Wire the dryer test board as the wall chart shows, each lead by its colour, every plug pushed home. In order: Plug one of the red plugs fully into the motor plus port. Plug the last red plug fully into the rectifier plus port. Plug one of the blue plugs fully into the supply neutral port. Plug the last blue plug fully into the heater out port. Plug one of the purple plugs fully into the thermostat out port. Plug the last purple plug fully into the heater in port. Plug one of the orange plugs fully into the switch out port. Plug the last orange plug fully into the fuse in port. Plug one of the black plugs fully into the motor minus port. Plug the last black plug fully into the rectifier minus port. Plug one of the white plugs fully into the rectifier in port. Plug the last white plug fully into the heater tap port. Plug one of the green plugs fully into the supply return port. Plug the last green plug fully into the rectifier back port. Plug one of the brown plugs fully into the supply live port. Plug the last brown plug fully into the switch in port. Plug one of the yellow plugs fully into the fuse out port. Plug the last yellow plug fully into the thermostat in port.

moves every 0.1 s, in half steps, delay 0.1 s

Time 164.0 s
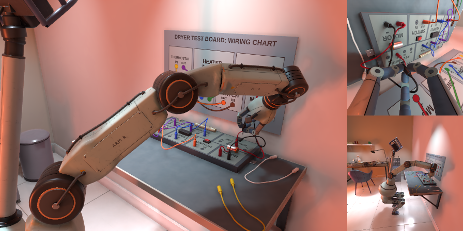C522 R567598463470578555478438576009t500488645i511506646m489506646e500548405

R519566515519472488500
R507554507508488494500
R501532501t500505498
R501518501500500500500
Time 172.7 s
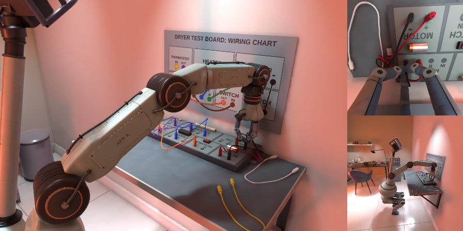C522 R570611467500600500470500595001t500493644i508503645m491503645e496553422

R500516500
R500520500
R500522500t500502499i493498497m507498497
R500524500t500503499i492497497m508497497
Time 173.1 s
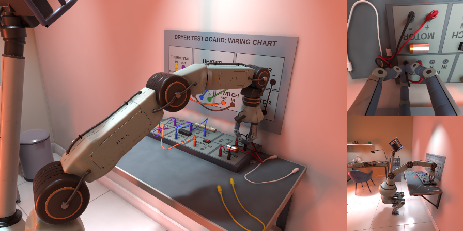C522 R570613467500600501470500595000t500493644i508503645m492503645e495553422

R501526501t500504498i491497496m509497496
R503528500
Rt500501500i495499499m505499498
R503526500
R503514500t500498501i498501500m502501499
R504502501t500493502i504504502m497504501
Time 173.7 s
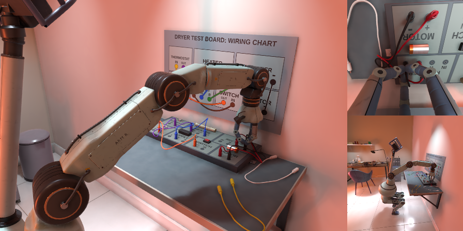C522 R570613467501600501470499595001t500493644i508503644m491503645e495552422

R503498500t500489502i508507502m493506502
R500498500m492506502
R500496500i506505502m493505502
R501494501i503502501m495504501
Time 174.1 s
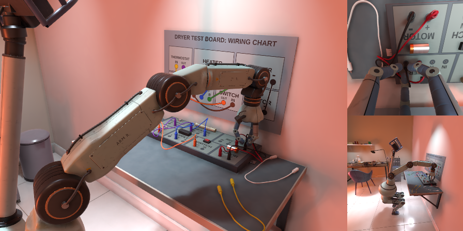C522 R570613467500600500470500595016t500483647i514508646m486507646e495553422

Rm496503501
hold
hold
Rm499501500
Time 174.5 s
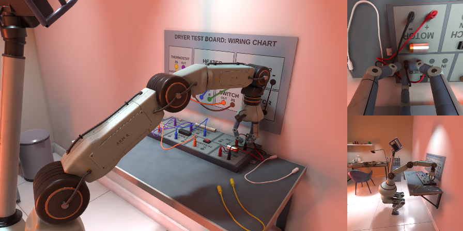C522 R570612467500600500470500595023t500481647i517510647m482511647e496553422

R500498500i499500500
R500494500m501500500
R500482500m501499500
R500464500
R500444500501506499500m502499500
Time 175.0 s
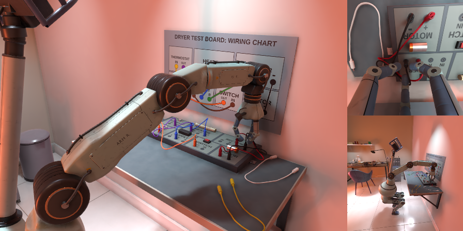C522 R570609467500600500470500595023t500481647i516510647m482511647e496553422

R501426499503520497500
R503430494504546496500m501499500
R505450491508572494500
R508468486510588495500
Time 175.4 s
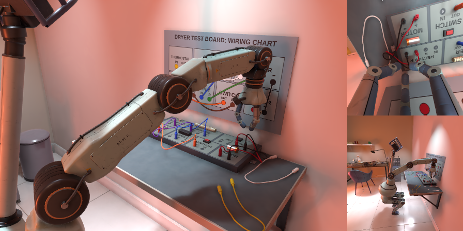C522 R571595466503600503495498600021t500481647i516510647m484510647e497554421

R511482480510594498500
R516492477510596498500
R519496474510596501500
R519498474511594503500
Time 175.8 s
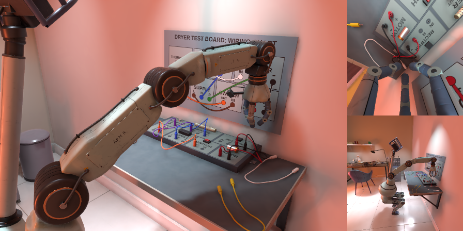C522 R573591462508599506561490579021t500481647i516510647m483509647e494548418

R520502473511596503500
R518502473511596503500
R518502473513596501500
R516506474514596502500
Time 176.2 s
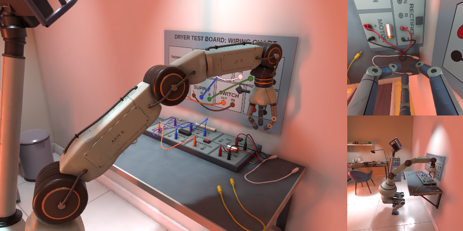C522 R577591456511599508596488526021t500481647i516510647m483509647e494546414

R518508475514594505500
R518510475514594505500
R518514475514594505500
R514516477514594505500
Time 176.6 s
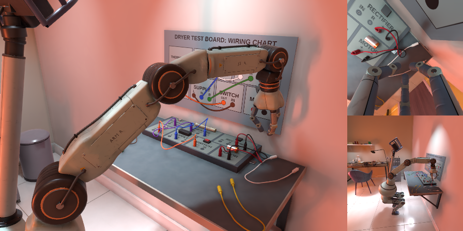C522 R581593451514599510589492455021t500481647i516510647m483509647e494544411

R514520480516594507500
R514522483517596508500
R514524483516596509500
R511528483516594509500
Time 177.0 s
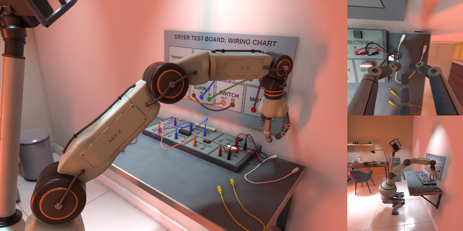C522 R585598446516598511528506404021t500481647i516510647m483509647e494543409

R508530486516592509500
R507530490516594509500
R507530493516594509500
R505534491514584511500
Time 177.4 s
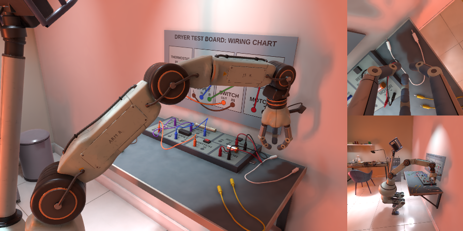C522 R587605443516598512458518411021t500481647i516510647m483509647e494543408

R504538493510564510500
R504534496504540507500
R501522499502518504500
R501510499
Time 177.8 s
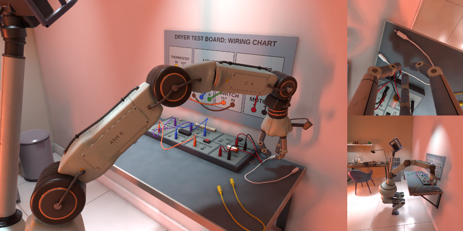C522 R588612442515598512425519437021t500481647i516510647m483509647e496544408

hold
R500500500
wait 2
B501498500
B505491500
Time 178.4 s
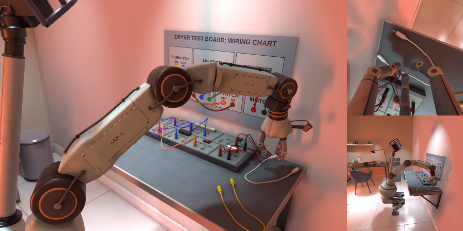C522 R588613442514598512424519438021t500481647i516510647m483509647e496545408

B510483500
B514476500
B515473501
B514474501
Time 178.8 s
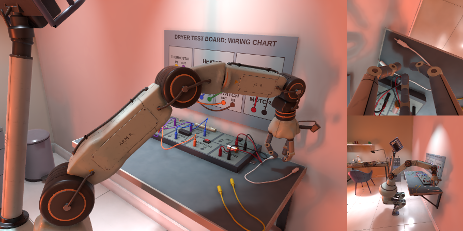C522 R595613440515598512424519438021t500481647i516510647m483509647e504545407

B512479500
B508487500
hold
hold
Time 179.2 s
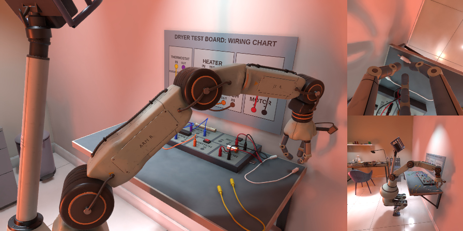C522 R606613438514598512424518437021t500481647i516510647m483509647e514545405

R499506501t500502500i499499500m502499500 B500500500
R502518504t500504499i495497498m505497498
R503532506500502500500t500501499i499499499m501499499
R502538507t500499500
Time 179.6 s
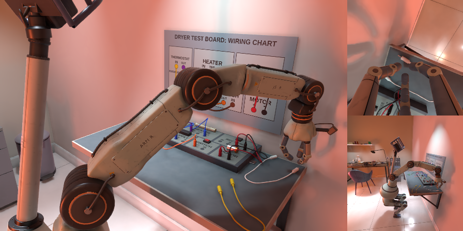C522 R606614439514598512424519437020t500482647i515509647m484509647e515545405

R500538506500502500500t500499501i502501501m499501501
R502534504i501500501
R501524501
R501516501
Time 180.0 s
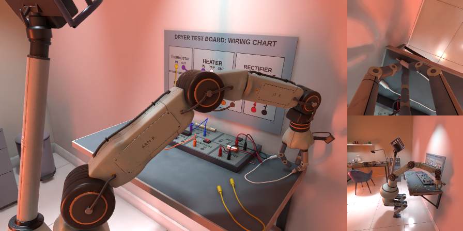C522 R606622440514598511423518439018t500483647i515509646m485508646e516547406

R500512500
R500510500
hold
hold
